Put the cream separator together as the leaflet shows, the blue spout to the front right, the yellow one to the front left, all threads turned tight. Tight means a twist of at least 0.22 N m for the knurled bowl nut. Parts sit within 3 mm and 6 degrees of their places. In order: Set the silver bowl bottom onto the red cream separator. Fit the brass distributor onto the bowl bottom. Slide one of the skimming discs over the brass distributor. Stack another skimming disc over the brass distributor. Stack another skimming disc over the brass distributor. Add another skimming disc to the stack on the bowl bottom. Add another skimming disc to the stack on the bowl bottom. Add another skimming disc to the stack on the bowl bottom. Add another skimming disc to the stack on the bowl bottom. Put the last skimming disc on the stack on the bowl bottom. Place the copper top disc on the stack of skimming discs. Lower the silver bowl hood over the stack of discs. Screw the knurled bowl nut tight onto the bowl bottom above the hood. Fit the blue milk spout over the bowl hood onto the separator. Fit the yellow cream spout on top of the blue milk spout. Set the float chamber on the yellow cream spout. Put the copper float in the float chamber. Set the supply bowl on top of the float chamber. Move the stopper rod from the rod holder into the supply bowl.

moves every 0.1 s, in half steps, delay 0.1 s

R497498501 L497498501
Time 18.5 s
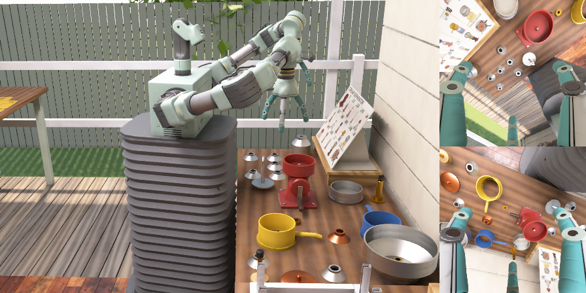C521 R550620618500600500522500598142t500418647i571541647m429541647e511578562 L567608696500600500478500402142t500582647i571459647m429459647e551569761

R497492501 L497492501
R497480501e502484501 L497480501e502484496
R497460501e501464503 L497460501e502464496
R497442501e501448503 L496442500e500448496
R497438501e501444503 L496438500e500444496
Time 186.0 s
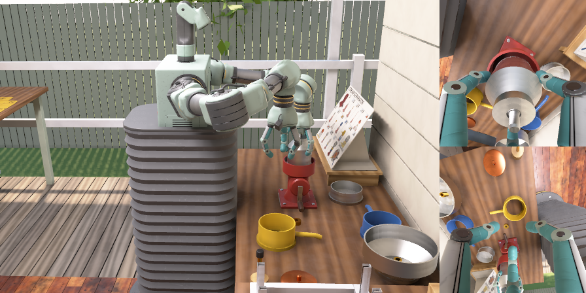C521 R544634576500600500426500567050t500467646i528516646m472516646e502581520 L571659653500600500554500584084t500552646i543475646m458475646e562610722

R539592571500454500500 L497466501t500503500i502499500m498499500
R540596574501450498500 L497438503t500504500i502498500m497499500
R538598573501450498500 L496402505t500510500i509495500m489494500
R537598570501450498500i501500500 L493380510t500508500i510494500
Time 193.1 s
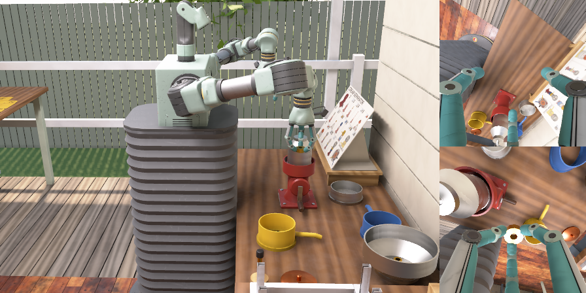C521 R566643625500600500488500401026t500480646i519512646m481509646e544566562 L547628737500600500554500584108t500562647i554469647m446469647e512590794

R511454576500452500500m521493490
R510468583502452501500
R511482585502454501500
R511492587500454500500
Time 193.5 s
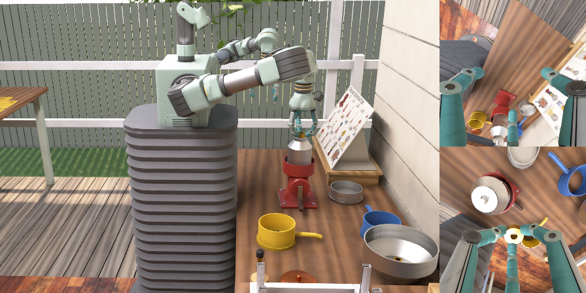C521 R568636638500600500516500401026t500480646i520511646m482509646e548562575 L547628737500600500554500584108t500562647i554469647m446469647e512590794

R511504581500458500500
R508516569500468500500
R506518546503480499500
R501512522501490498500
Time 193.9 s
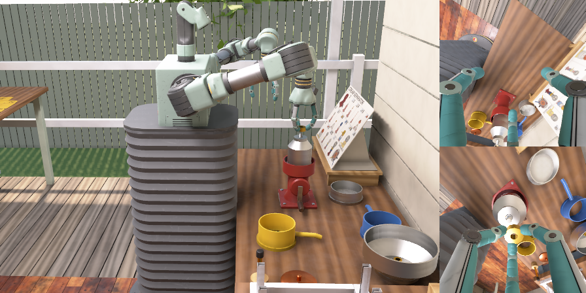C521 R571637652500600499538500408026t500480646i520511646m482509646e552563587 L547628737500600500554500584108t500562647i554469647m446469647e512590794

hold
L497496497
R496498498
Ri481488489m521494490
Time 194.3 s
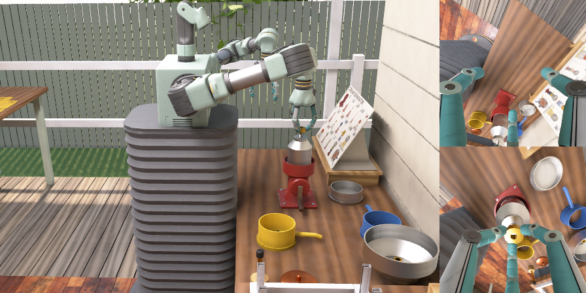C521 R571639654500600500541499409026t500480646i520511646m482509646e552564588 L547628737500600500554500584108t500562647i554469647m446469647e512590794

hold
hold
hold
hold
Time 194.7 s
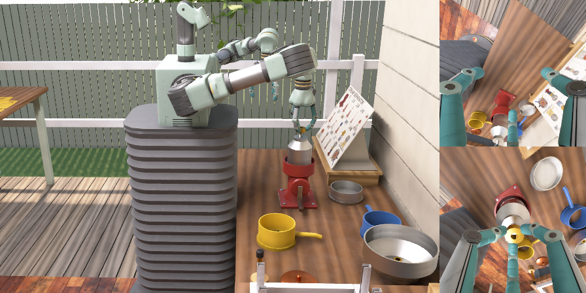C521 R571639654500600500541499409026t500480646i521511646m483511646e552564588 L547628737500600500554500584108t500562647i554469647m446469647e512590794

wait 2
R497496497
Rt500513494i479489489m519492490
R498498495
R497498497
R497498497
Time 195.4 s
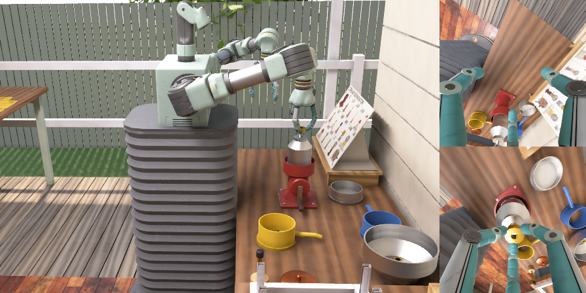C521 R571639654500600500541499409026t500480646i521511646m483511646e552564588 L547628737500600500554500584108t500562647i554469647m446469647e512590794

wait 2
R496498498
R494502499
R494506499
R494510499i478490488m518492490
R496512498
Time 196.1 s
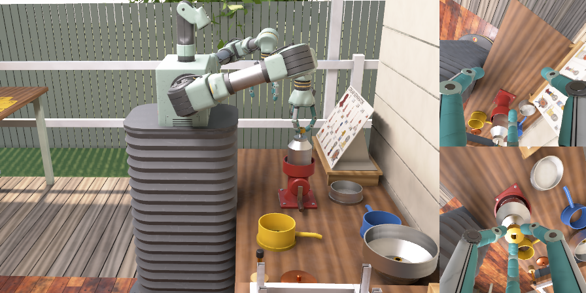C521 R571640654500600500541499409026t500480646i521511646m483511646e552564588 L547628737500600500554500584108t500562647i554469647m446469647e512590794

R498512499
R498512499
R498512499
hold
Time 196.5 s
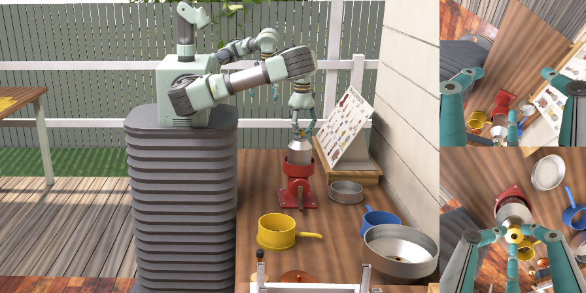C521 R571642654500600499541499409026t500481646i520512646m483510646e553566588 L547628737500600500554500584108t500562647i554469647m446469647e512590794

R497502497
R496498498
hold
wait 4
R497498497500544500500t501512495m520493491
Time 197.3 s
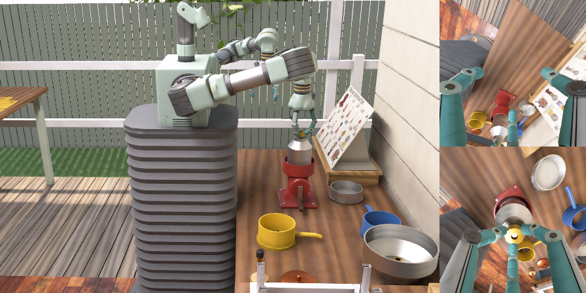C521 R571643654500600500541499409026t500481646i520512646m483511646e553566588 L547628737500600500554500584108t500562647i554469647m446469647e512590794

R497498497502588501500
R497498497502624501500
R497498497500634500500
R497498497500638500500
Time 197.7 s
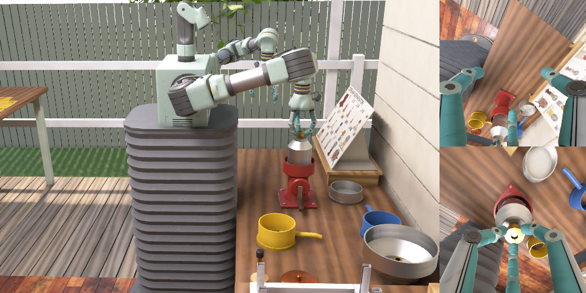C521 R571643654500600500494500400026t500480646i521511646m484511646e553568587 L547628737500600500554500584108t500562647i554469647m446469647e512590794

R497498497500638500500
R495498496500638500500
R495498496500638500500
R495498496500638500500
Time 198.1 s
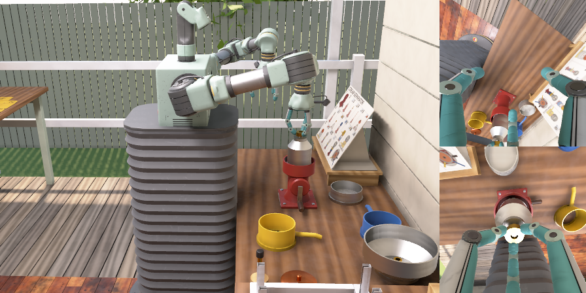C521 R571643654500600500424500435026t500480646i521511646m484511646e554570587 L547628737500600500554500584108t500562647i554469647m446469647e512590794

R495498496500638500500t501513494i477491488m518492490
R497500497500638500500
R497500497500636500500
R497500497500636500500
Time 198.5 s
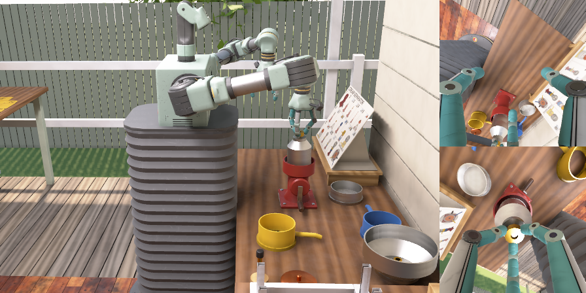C521 R571643654500600500401500510026t500481646i521512646m483511646e555573586 L547628737500600500554500584108t500562647i554469647m446469647e512590794

R497498497500636500500t501512495
R496498498500638500500
R496500498502638501500
R496498498502638501500
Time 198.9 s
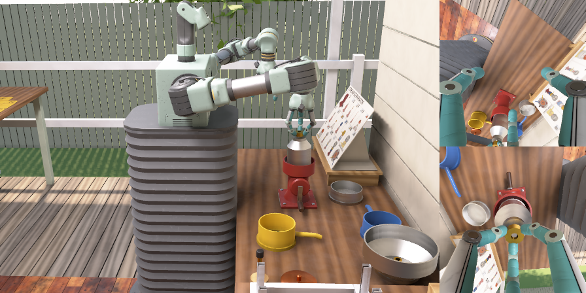C521 R571643654500600499438501578026t500480646i521512646m483511646e555576586 L548628737500600500554500584108t500562647i554469647m446469647e512590794

R496500498502638501500
R496498500500636500500
R496500500500630500500
R496498500500592500500
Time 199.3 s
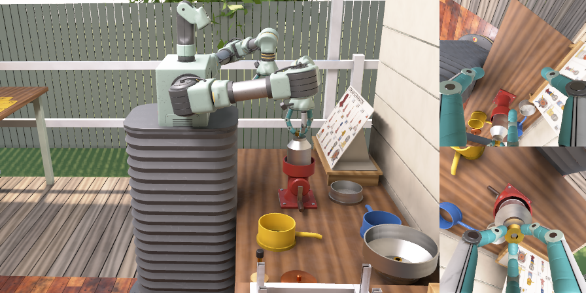C521 R571643654500600500513500599026t500480646i520512646m483511646e556581585 L547628737500600500554500584108t500562647i554469647m446469647e512590794

R496498500500550500500
hold
Rt501512495i477490488m518493491
hold
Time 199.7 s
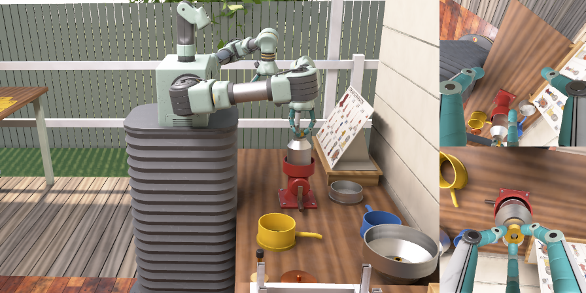C521 R571643654500600499543501590026t500480646i520512646m483511646e556582585 L547628737500600500554500584108t500562647i554469647m446469647e512590794

Rt501512495
R498500499t501506498i488495495m510496496
R498500499502496501500t500499500i500499500m501500500
R498500499502490501500t500498500i502500500m499501500
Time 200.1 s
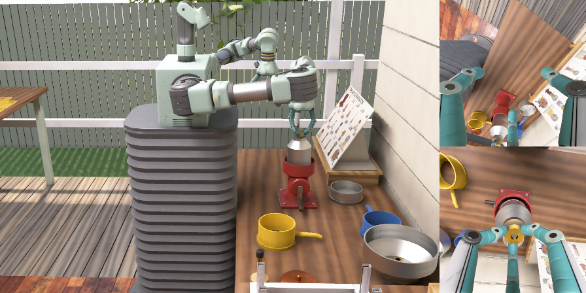C521 R571643654500600499544501590027t500480646i520512646m482510646e556582585 L547628737500600500554500584108t500562647i554469647m446469647e512590794

R496500500502480501500t500497500i503501500m498502500
R496500500500454500500t500497500i503502500m498502500
R496498500500416500500t500494500i505503500m495504500
R498496499500382500500t500494500i503502500m496504499
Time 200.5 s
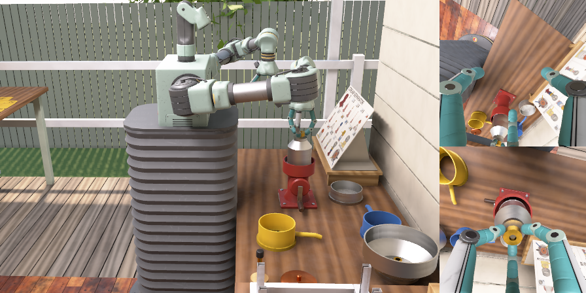C521 R571643654500600500529500596035t500476647i523513646m477512647e556581585 L548628737500600500554500584108t500562647i554469647m446469647e512590794

R498496499500364500500m496504499
R499496497501358498500m498501499
R499498497500358500500
R499496497500358500500m501499500
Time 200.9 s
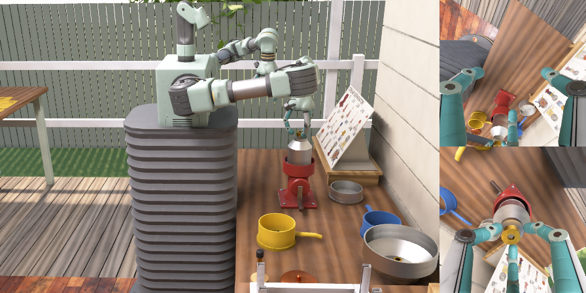C521 R570643654500600500453500589044t500471647i525515646m474516646e555576586 L547628737500600500554500584108t500562647i554469647m446469647e512590794

R499496497500358500500
R499496497500358500500
R497498497500358500500
R497498497500358500500
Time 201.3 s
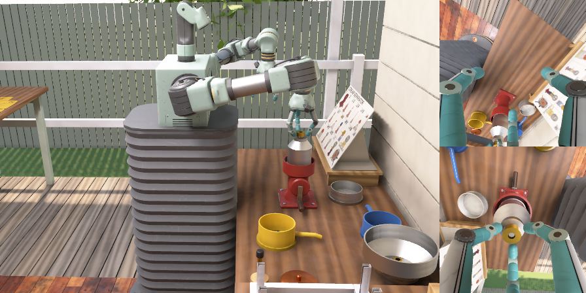C521 R571643654500600500403500525043t500471647i525515646m474515646e554573586 L547628737500600500554500584108t500562647i554469647m446469647e512590794

R499496497500358500500
R499496497500358500500
R499498497500358500500
R497498497500358500500
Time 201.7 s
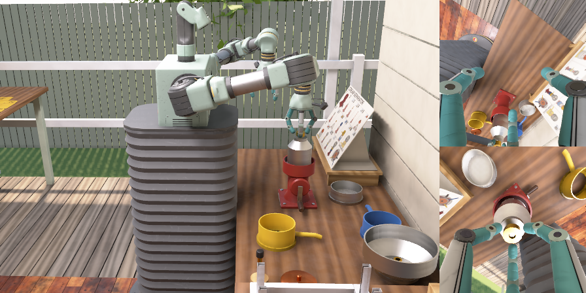C521 R571643654500600499416500446043t500471647i525515646m475515646e554569587 L547628737500600500554500584108t500562647i554469647m446469647e512590794

R496498498500358500500
R497498497500360500500
R498496499500358500500
R499496497500358500500
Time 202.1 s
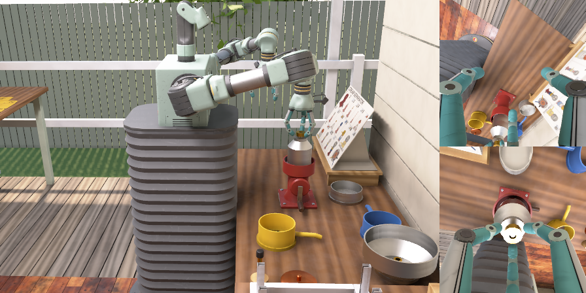C521 R571643654500600500483500401043t500471647i525515646m475515646e553567587 L547628737500600500554500584108t500562647i554469647m446469647e512590794

R499496497500358500500
R499498497500358500500
R498498499500358500500
R498498499500358500500
